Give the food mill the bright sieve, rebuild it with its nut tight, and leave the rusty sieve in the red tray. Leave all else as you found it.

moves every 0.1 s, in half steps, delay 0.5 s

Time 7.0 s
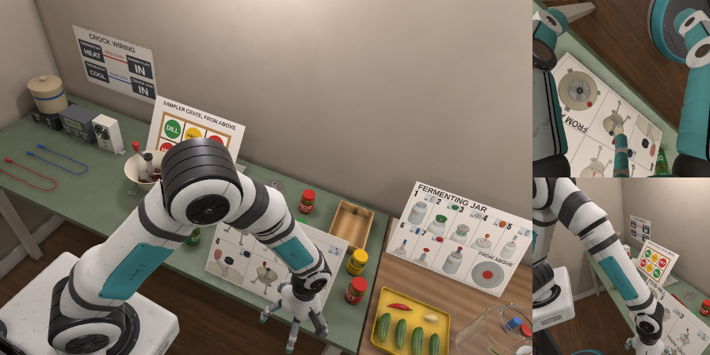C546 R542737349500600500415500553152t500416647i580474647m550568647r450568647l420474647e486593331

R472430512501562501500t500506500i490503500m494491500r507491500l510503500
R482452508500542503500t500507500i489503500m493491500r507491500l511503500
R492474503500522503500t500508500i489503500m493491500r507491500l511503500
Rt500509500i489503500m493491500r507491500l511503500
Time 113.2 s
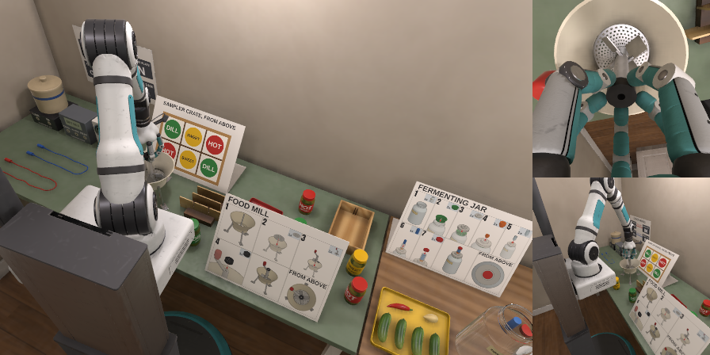C546 R412734495500600500495500400031t500477647i522493647m514519647r486520646l477493646e427595429

R500498497500604500500t500513494i481506490m489486491r510486492l515504492
R500498497500604500500t500513493i482506490
R500498497500604500500
R500496497500606500500
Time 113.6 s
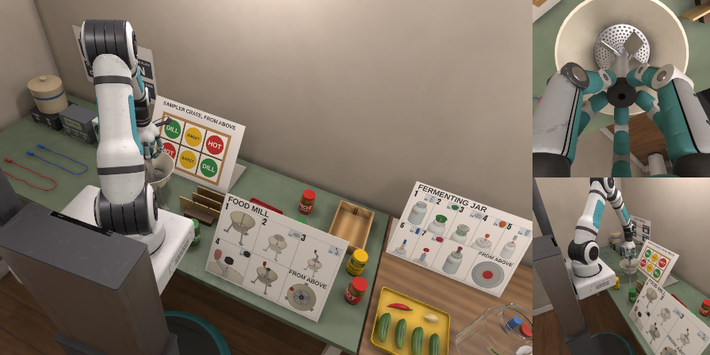C546 R412734496500600500462500408030t500478647i521493647m514518647r486519646l479493647e427595429

R500496497500606500500
R500498497501604502500
R502496499501604502500
R502496499500604500500
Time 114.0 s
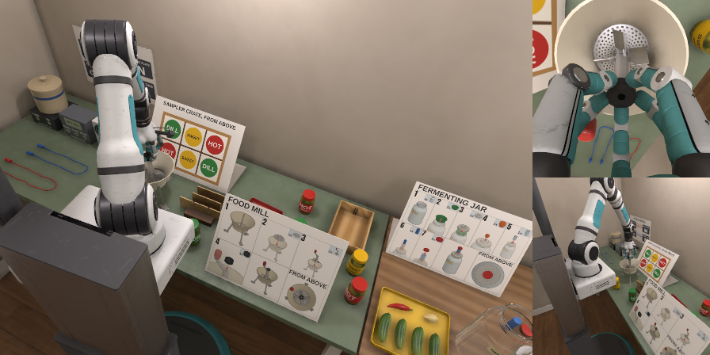C546 R412734495500600500408500461027t500479647i520494647m513517646r487518646l480494646e427595429

R500498500500604500500
R500498500500604500500
R502496499501606502500
R502496499501606502500
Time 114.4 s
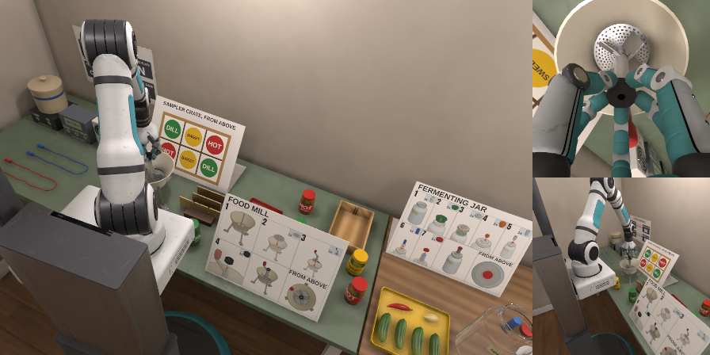C546 R412734495500600500407500538027t500479647i520494647m513517646r487518646l480493646e427595429

R502498499500604500500
R502498499500604500500
R502496499500604500500
R502496499500604500500
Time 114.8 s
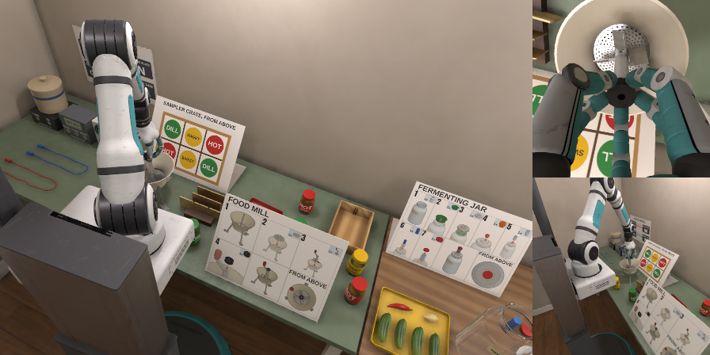C546 R412734495500600500461500592027t500479647i520494647m513517646r487518646l480493646e426595429

R502498499500604500500
R502496499502604499500
R503496498502606499500
R503498498501606502500
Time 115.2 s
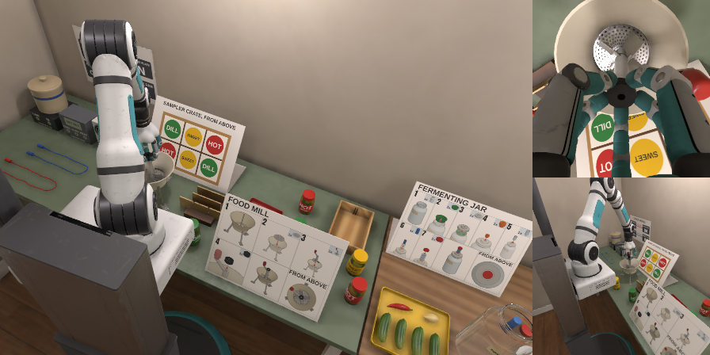C546 R412734495500600500537500593027t500479647i520494647m513517646r487518646l480493646e427595429

R503498498501604502500
R503496498500604500500m489487491r511488491
R503496498500604500500
R503498498500604500500
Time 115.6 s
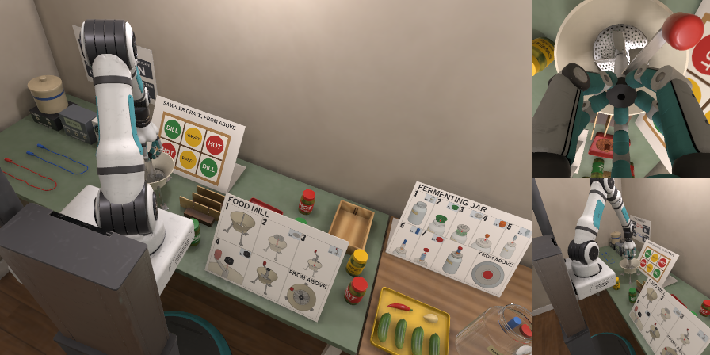C546 R412734495500600500592500540027t500479647i520494647m513517646r487518646l480493646e426595429

R502496496500604500500
R502496496500592500500
R502498496500552500500
R502496496500516500500
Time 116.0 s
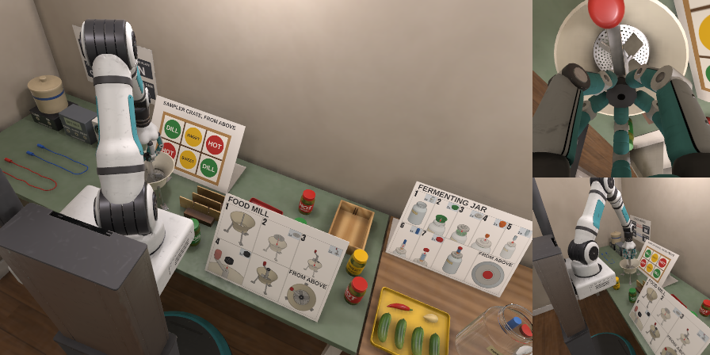C546 R412734495500600500593500463027t500479647i520494647m513517646r487518646l480493646e427595429

Rt500510495i486504492m492490493r508490494l511503494
hold
Rt500507497i490503495m494493496r505493496l508502496
Rt500502499i498501499m499498499r501498499l502501499
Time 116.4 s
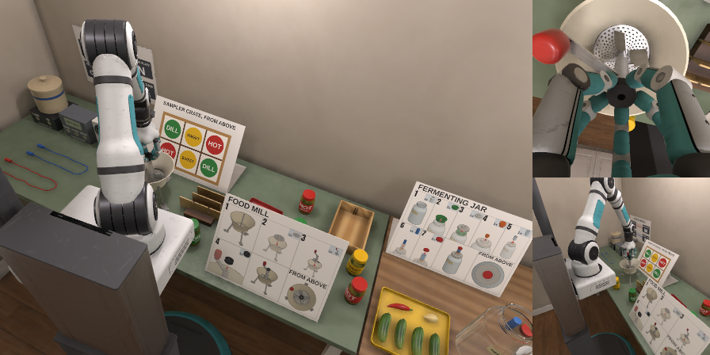C546 R412735496500600500548500412027t500479647i520494647m513517646r487519646l480493646e427595429

Rt500499500i500500501m500500501r500501500l499500500
Ri501500500m500501500
R500498497500486500500m500501500r500501500
R500498497500448500500t500500499i501500499m500501499l499500499
R502498499500412500500t500497499i503499499m502503499r498503499l497499499
R502498499500398500500t500493499i506497499m504504499r496505500l493498500
R500498497500396500500t500493500m504504500r497504500l494498501
R500498497500396500500t500496500i503498500m502502501r498502501l497499501
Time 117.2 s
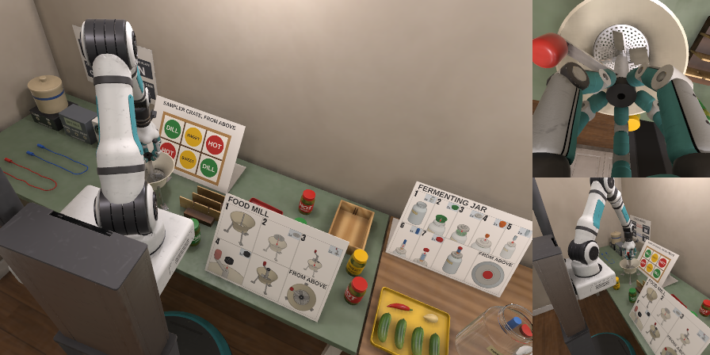C546 R412734495500600500546500411031t500477647i522493648m514519647r486520646l478493646e427595429

R503498498500396500500t500500501
R503498498500396500500t500501500
R502498499501396502500
R500498497501396502500
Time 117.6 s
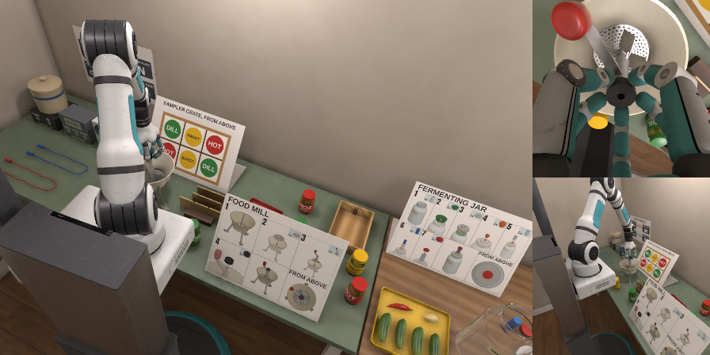C546 R412734495500600500586500448036t500474646i525493647m515521646r485522646l475492646e427595429

R500498497500396500500
R500498497500396500500
R502498499500396500500
R503498498500396500500
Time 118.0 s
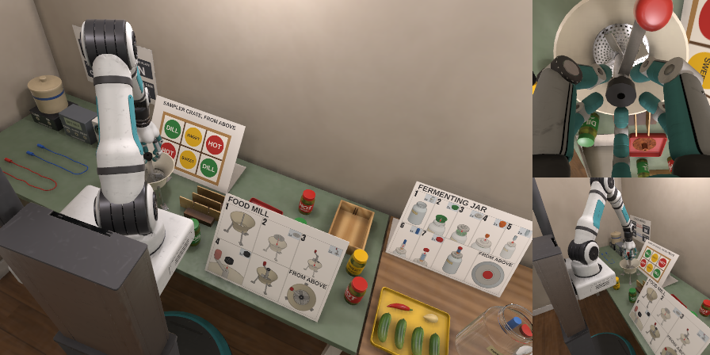C546 R412734495500600500597500524043t500471647i528491646m517523647r483524647l472491646e427595429

R502498496500396500500
R500498497500396500500
R500496497500396500500
R502498499500396500500
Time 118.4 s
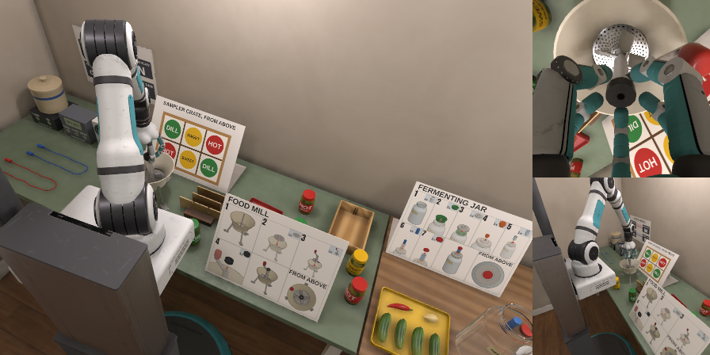C546 R412734495500600500552500585042t500471646i528491646m517523647r483524647l472491646e427595429

R502498499500394500500
R502498499500394500500
R500498497501396502500
R502498496501396502500
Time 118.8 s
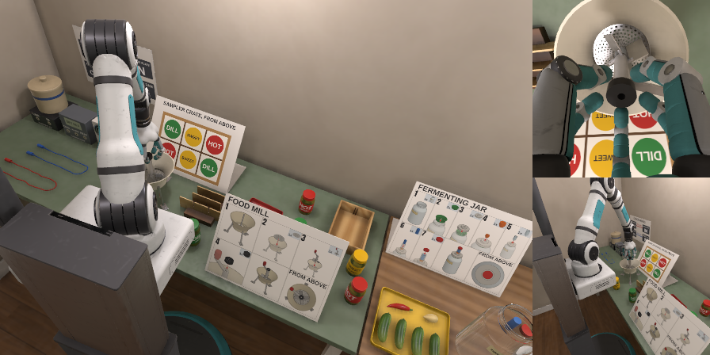C546 R412734495500600500477500597042t500471646i528491646m517523647r483524647l472491646e427595429

R502498496502396499500
R500498497502396499500
R500498497500396500500
R503498498500396500500
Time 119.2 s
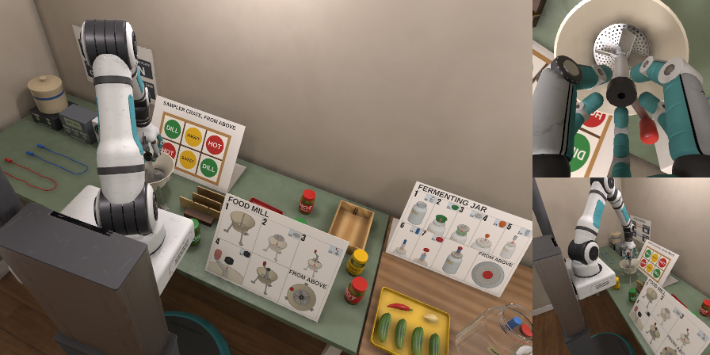C546 R412734496500600499415500552042t500471646i528491646m517523647r483524647l472491646e427596429

R503498498500396500500
R500496497500396500500t500501500i499501500m498498500r501499500l501500500
R500498497500396500500t500504500i496502500m496496500r503496500l504501500
R502498499500398500500t500505500m496495500
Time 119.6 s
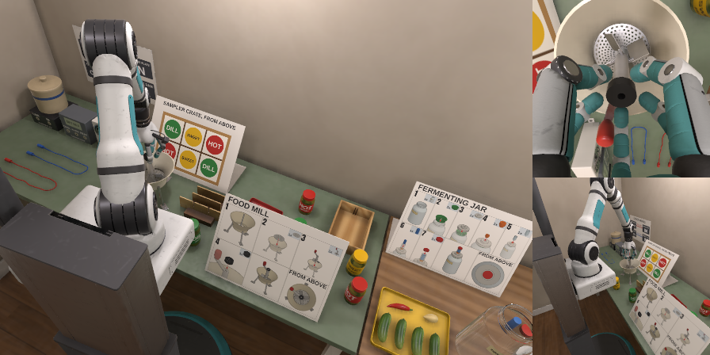C546 R412734495500600500403500477042t500471646i528491646m517523647r483524647l472491646e427595429

R502498499500432500500t500505500i495501500m496495500r503496500l504502500
R500498497501474502500t500505500i495501500m497495500r503495500l505502500
Rt500505500i495501500m499499499r503496500
R503498498500504500500t500499500i495502500r503495500l505501500
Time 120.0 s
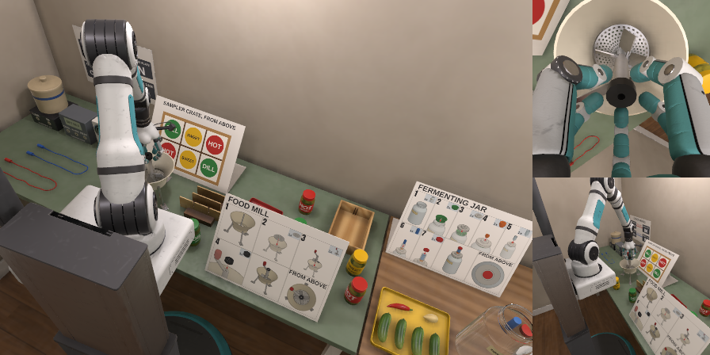C546 R412734495500600500447500415042t500471646i528491646m517523647r483524647l472491646e427595429

R502498499500536500500t500499500i500500499r500499500l505502500
R500498497500576500500t500505498i494502497m495492497r505494496l506502497
R503498498500598500500t500511495i488504493m491487493r508489492l511503493
R503498498500604500500t500514493i482507490m487483490r511484489l517505490
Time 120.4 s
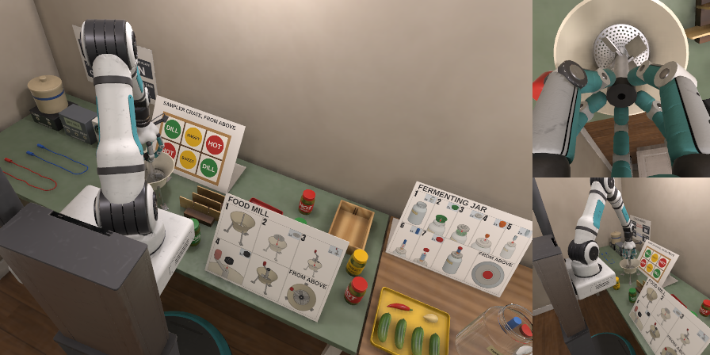C546 R412734495500600500494500400031t500477647i523492647m513519648r486519647l477493647e427595429

R503498498500606500500
R500498497500604500500t500512494i484506491r511485491l516504491
R500496497500604500500
R500496497500604500500m488485490r511486491
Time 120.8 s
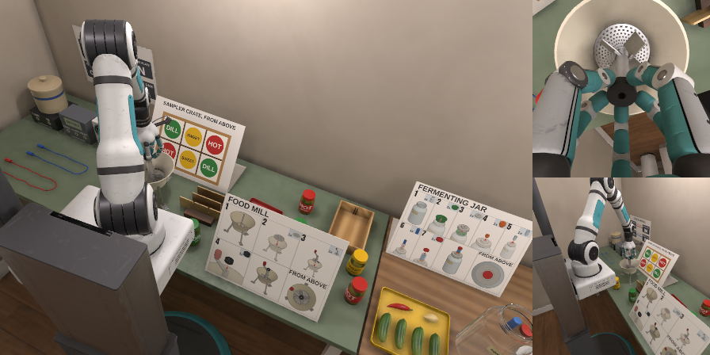C546 R412734495500600500467500406030t500477647i522492647m514518647r487518648l479494647e427595429

R500498497500604500500
R500498497500606500500
R500496497500606500500
R500498497500604500500
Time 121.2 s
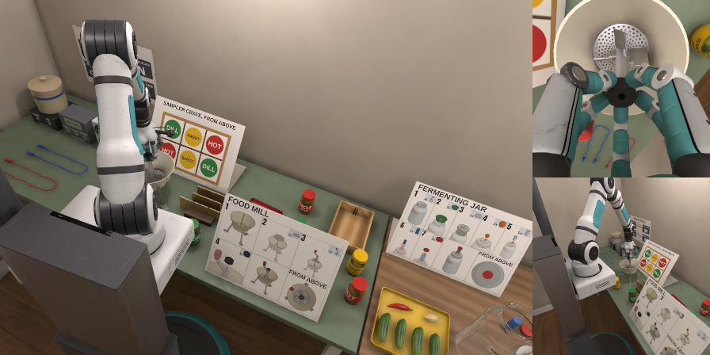C546 R412735495500600500410500456027t500479646i521493646m513517647r487517647l480494646e427595429

R500498497500604500500
R500496497500604500500
R500498497500604500500
R502498499500604500500l515505492
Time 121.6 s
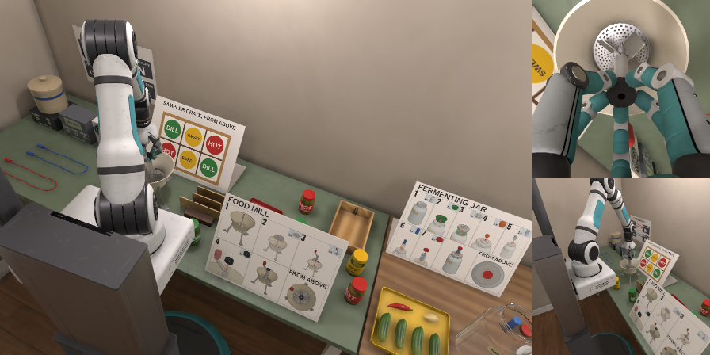C546 R412735495500600500405500532027t500478646i521493646m513517647r487517647l480494646e427595429

R500496497500604500500
R500496497500606500500
R502498499500606500500
R502498499500604500500
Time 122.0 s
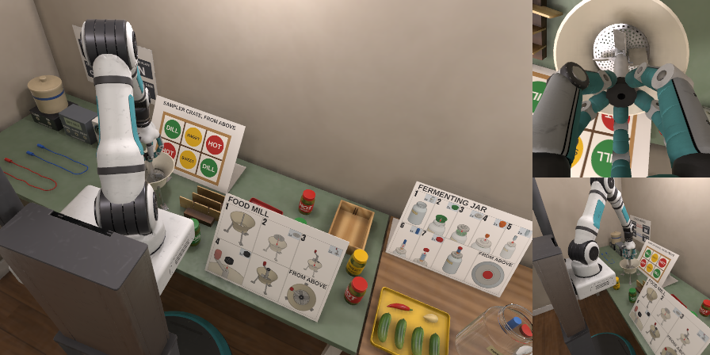C546 R412735495500600500456500590027t500478646i520493646m513517647r487517647l480494646e427595429

R502496499501604502500
R502498499501604502500t500513494i484505491m487485489r511487491
R502498499500604500500
R500496497500604500500
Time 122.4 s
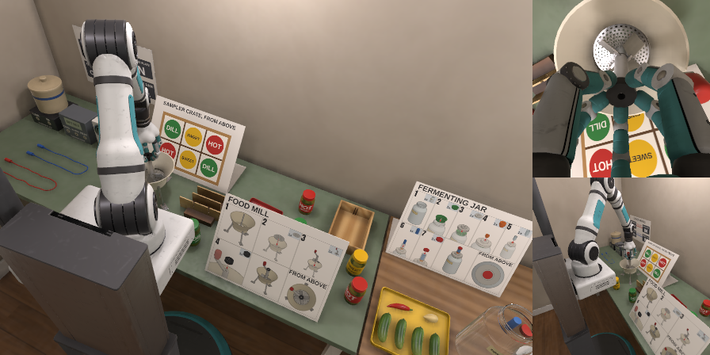C546 R412735495500600500532500595027t500478646i520493646m513517647r487517647l480494646e427596429

R500498497500604500500
R502498499500606500500
R502496499500606500500
R502496499500604500500
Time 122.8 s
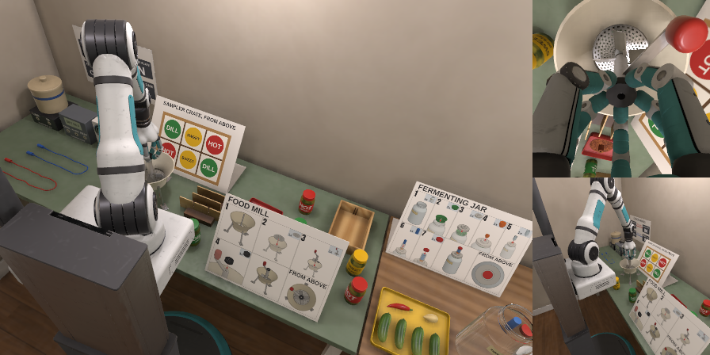C546 R412735495500600500589500545027t500478646i520493646m513517647r487517647l480494646e427596429

R502498499500604500500
R502498499502584499500
R500496497502544499500
hold
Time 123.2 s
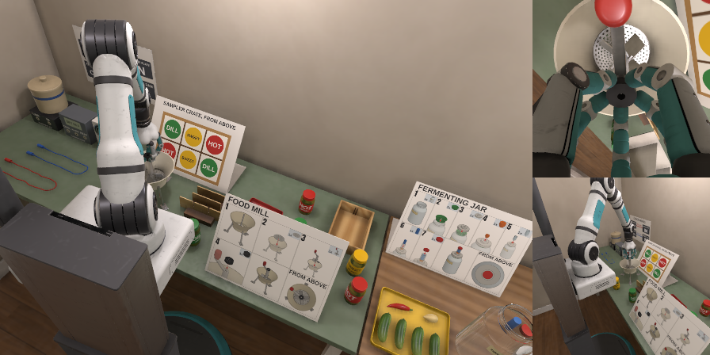C546 R412735495500600500595500469027t500478647i520493646m513517647r487517647l480494646e427596429

hold
Rt500510495i487504494m489487492r509489493l512503494
Rt500504498i495501498m496495497r504496498l505501498
Rt500499500i501500500m500501500r500501500l499500500
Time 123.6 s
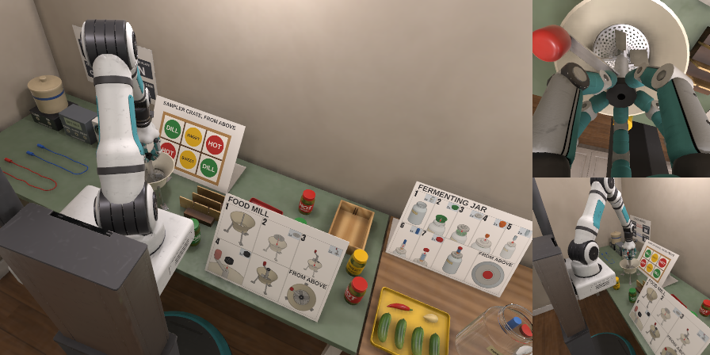C546 R412735495500600500550500414027t500479646i520493646m512517647r487517647l480494646e427596429

R503498498500492500500
R503498498500456500500t500499500m500500499r499500500
R502498499500418500500i500500499m500500499r500500499l499500499
R500498497500400500500t500498500i502499500m502501500r499502500l498500500
R502498496500396500500t500495500i506497500m505505500r497506499l494498500
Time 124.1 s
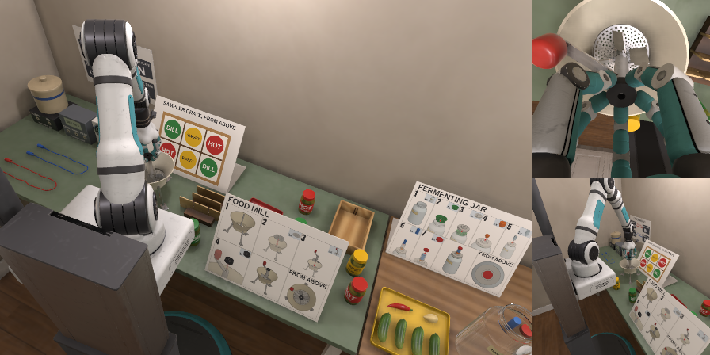C546 R412735495500600500546500411028t500478647i521493647m513518647r487518647l479494647e426595429

R503498498500394500500t500495500i506498501m505505500
R502498499500394500500i503499500m503503500r498503500l497498500
R500498497500396500500i501500500m500501500
R500498497500396500500
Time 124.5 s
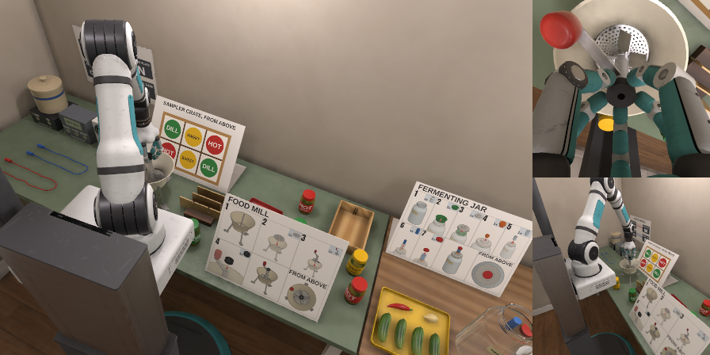C546 R412735496500600500577500437031t500477647i522493646m513520647r485519647l477493646e426596429

R502498496500396500500
R503498498500396500500
R502498499500396500500
R500498497500396500500
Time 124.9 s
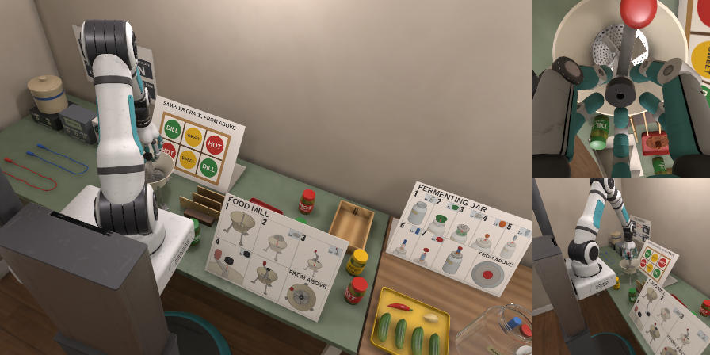C546 R412735496500600500599500510043t500472647i527491647m518524647r482524647l472491647e426596429

R500498497500396500500
R500498497500396500500
R503498498500396500500
R503498498500396500500
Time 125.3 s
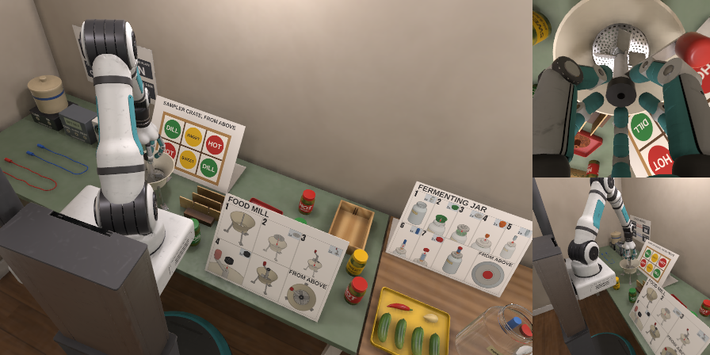C546 R412735495500600500563500577042t500471647i527491646m517524647r482524647l473491647e427595429

R500498497500396500500
R500498497500396500500
R500498497500396500500
R502498499500396500500
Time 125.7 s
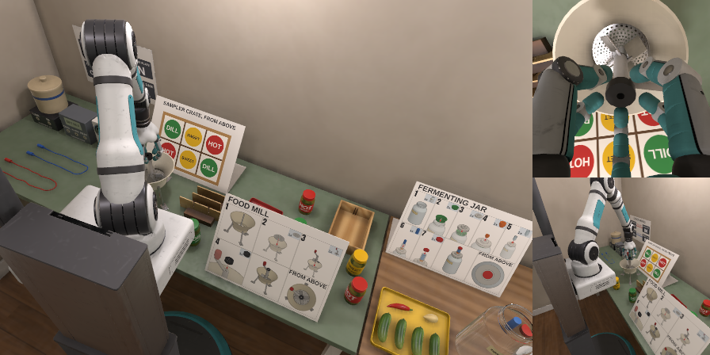C546 R412735495500600500490500600042t500471647i527491646m517524647r482524647l473491647e427595429

R502498499500396500500
R502498496502396499500
R502498496502394499500
R500496497500394500500
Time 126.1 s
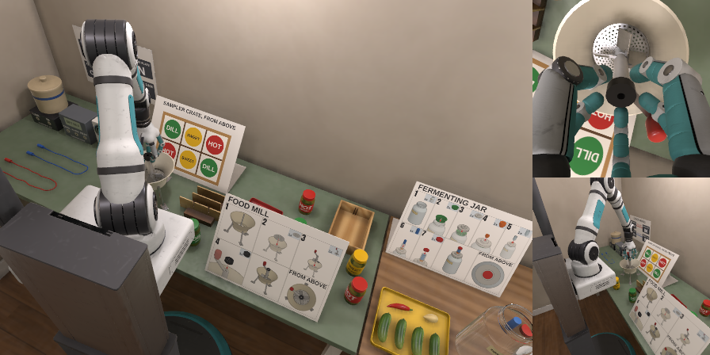C546 R412735495500600500423500564042t500471647i527491646m517524647r482524647l473491647e427595429

R502498499500396500500
R502498499500396500500
R502498496500396500500t500501500m500499500r501499500l501500500
R500498497500396500500t500505500i496501500m498496500r503496500l504501500
